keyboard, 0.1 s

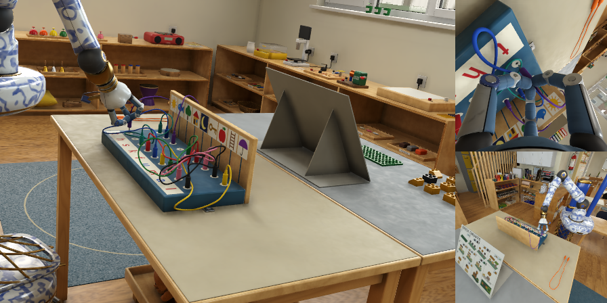R -249 415 1538, 36 74 57, 39 -67 64, 2, tips 0 -8 130, 9 4 132, -8 3 132. Base. Camera 1244, 4 30 95, 99 -12 0

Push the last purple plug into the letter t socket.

> d1 f2 x2
